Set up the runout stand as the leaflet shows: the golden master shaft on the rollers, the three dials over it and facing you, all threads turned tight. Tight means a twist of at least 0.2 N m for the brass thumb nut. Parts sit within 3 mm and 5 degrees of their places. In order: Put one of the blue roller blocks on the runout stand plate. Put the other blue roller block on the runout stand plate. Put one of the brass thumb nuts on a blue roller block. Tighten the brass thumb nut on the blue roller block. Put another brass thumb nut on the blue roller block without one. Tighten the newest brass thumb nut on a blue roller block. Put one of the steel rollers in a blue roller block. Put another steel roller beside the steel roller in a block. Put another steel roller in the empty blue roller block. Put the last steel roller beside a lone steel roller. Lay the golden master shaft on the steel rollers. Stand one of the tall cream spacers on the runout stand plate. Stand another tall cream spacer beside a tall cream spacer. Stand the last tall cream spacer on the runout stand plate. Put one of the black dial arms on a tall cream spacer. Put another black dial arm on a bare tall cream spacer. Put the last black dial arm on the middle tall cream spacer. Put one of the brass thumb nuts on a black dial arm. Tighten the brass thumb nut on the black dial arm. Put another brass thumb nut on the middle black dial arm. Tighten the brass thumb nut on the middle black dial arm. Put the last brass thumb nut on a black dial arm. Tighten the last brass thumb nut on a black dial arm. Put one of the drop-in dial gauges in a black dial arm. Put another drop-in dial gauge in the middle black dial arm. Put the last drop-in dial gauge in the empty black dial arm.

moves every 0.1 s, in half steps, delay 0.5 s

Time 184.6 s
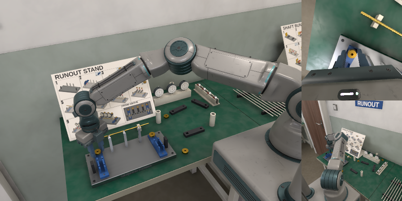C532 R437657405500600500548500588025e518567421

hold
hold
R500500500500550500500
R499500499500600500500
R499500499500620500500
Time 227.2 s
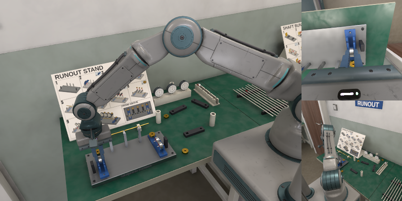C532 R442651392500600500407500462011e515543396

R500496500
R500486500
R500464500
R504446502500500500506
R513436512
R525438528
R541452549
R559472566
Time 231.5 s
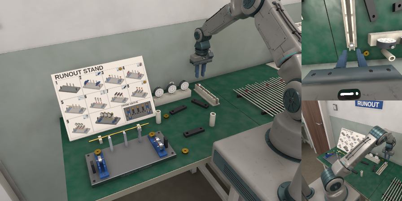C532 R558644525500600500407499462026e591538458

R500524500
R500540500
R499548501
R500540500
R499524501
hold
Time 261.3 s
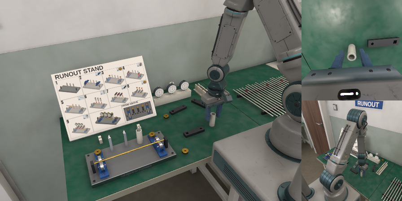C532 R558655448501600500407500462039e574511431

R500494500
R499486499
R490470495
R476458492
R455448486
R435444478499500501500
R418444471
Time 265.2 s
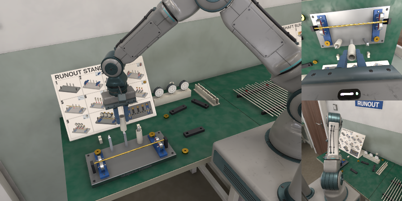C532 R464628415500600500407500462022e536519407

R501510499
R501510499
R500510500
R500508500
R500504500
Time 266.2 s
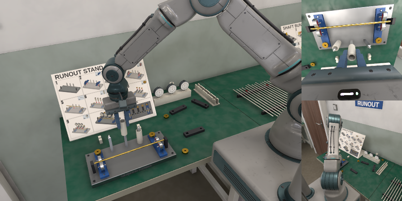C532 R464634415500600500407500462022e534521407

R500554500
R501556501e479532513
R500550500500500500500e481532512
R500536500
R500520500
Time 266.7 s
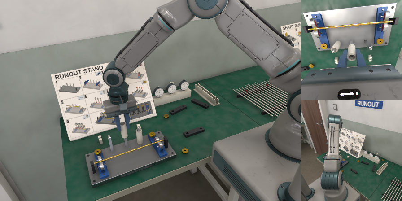C532 R464639415500600500407500462022e532524408

R501508501
hold
R500500500
hold
R500500500500500500511
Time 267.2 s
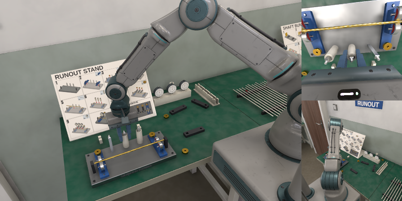C532 R464650415500600500407500462022e528530410

hold
hold
hold
hold
hold
R500494500
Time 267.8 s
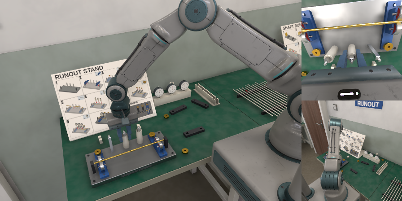C532 R464651415500600500407500462033e528531410

R500486500
R501472499
R503458500
R505442509
R509430519500500500510
R520428538
R531434556501500499500
R539444577503500500500
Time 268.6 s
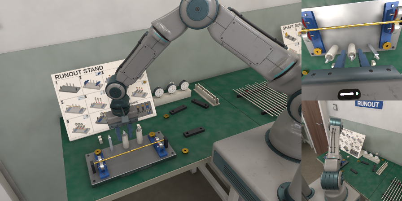C532 R464648415500600500407500462033e529529409

R546454590
R551464596
R552470598503500500500
R551476599
R551482599503500500500
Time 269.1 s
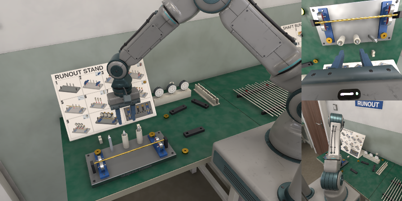C532 R469629425500600501407500462043e541517412

R552488601503500500500
R552494601504500502500e536506543
R552500601
R552506604
R552512604504500502500
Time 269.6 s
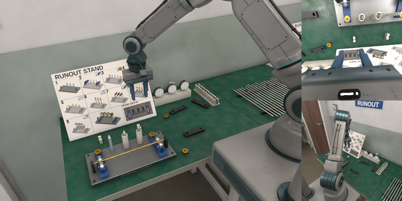C532 R481621448499600503407500462043e550514418

R552520601
R552526601
R551532599503500500500
R550538598504500502500
R550542595
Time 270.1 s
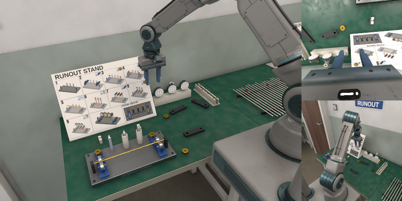C532 R496620478498600505407500462043e560518432

R547548592504502502500
R545552586
R536550567
R527548551
R514536528
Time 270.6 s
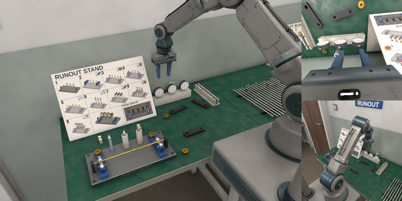C532 R508627502497600507408500462043e565526443

R506524513
R501510504
hold
hold
hold
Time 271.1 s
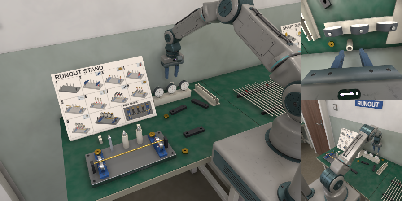C532 R519642523496600509407500463043e568543455

hold
R500506500501498501500
R500516500
R500528500
R499538501
R499542501
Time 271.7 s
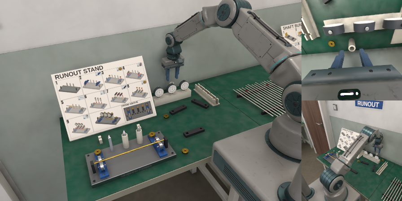C532 R519644524496600509407500463043e568544455

R499538501
R500526500
R500516500
hold
hold
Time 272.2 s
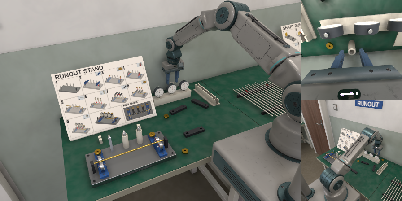C532 R519652524496599509408500462043e567549457

R501500499501500499460
R501500499501500499460
R500500500500500500460
R500498500500500500490
R500500500500500500490
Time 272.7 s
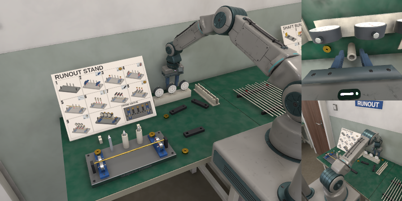C532 R519656524496599510408500462043e566551458

R499500499500500500490
R500500500
hold
hold
hold
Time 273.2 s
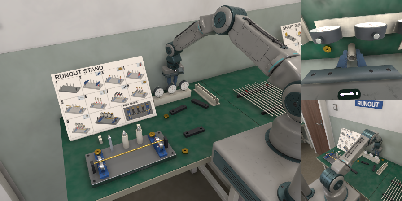C532 R519656524496599510408500462023e566551457

hold
R500492500
R500482500
R500462500
R500444497
R498422491
R491410484e514446480
R481412466e509440471
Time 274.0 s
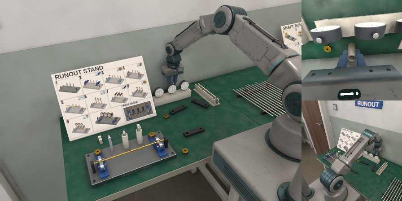C532 R519654524496599510408500462023e566550457

R470424449
R459436430
R451444418499500501500
R446450412
R444456408
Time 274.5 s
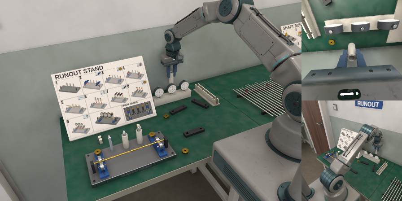C532 R517634521496599510407500462023e568537452

R443460406
R443464406
R443468406
R443474403
R442480402
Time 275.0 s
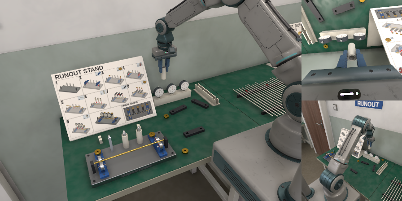C532 R504619499495599510407500462023e564521438

R442484402
R440488403
R440494403
R439500402
R440506403
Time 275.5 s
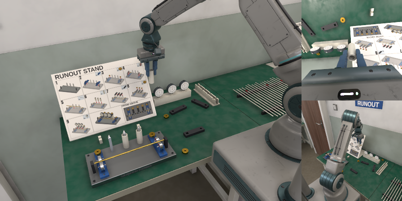C532 R489611473496599510407500462023e558513425

R442512402
R442516402e463514471
R442520405
R443526406
R446532409
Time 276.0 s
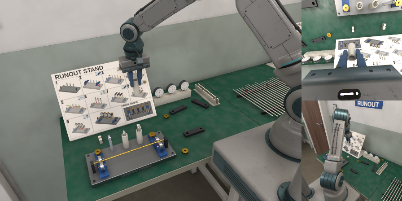C532 R473610447496599510407500462023e549512414

R448536415
R457540431499500501500
R468538449
R483530472
R494522487
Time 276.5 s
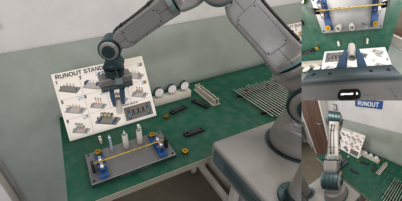C532 R457617422496599511407500462023e537517405

hold
R500504500
hold
hold
hold
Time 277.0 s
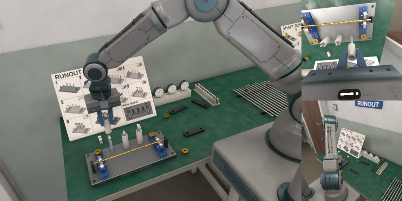C532 R450626410495599510407500462023e530523400

R500502500501500499500
R500504503
R499508501
R500510500
R500510500
R500510500
R500510500500502500500
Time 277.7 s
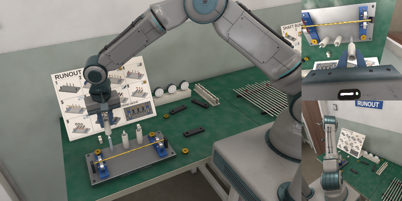C532 R450627410496599511407500462023e529524400

R500510500
R500510500
R501510501
R501510501
R500510500
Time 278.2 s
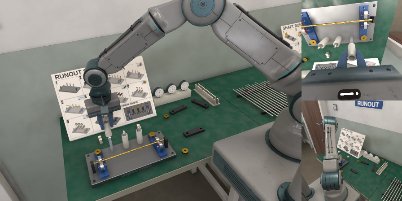C532 R450630410496599511407500463023e528525400

R500510500
R500508500
hold
R503502500
hold
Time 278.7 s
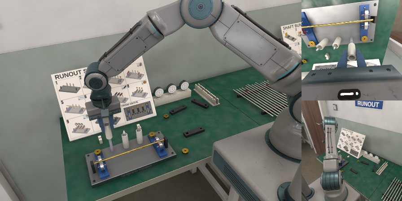C532 R450632410496599511407500463023e527527400

R500500500
R500500500
R500512500
R500526500
R500542500
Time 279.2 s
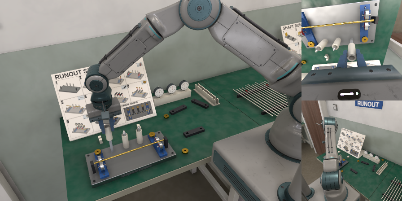C532 R450634410496599511407500463023e526527400

R500554500
R500556500
R500550500
R500534500
R501520501
R501508501
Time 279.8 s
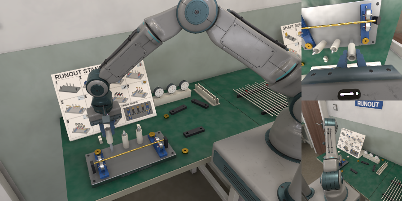C532 R450641410496599511407501463023e523531400

hold
R500500500
hold
R500500500500500500511
hold
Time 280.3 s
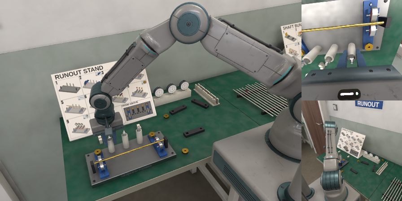C532 R450650410496599511407500463023e521536401

hold
hold
hold
hold
R500494500
R500486500
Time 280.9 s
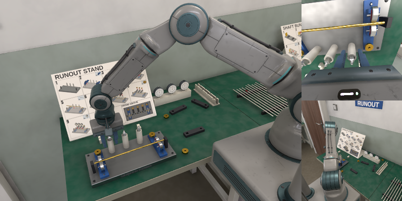C532 R450651410496599511407500463034e520536401

R503472500
R503460500500498500500
R508446503500494500500
R518438505499490499506
R539442511499478499500e546448521
R563454516499466499500e558444532
R585472526497454497500
R599488530497446497500
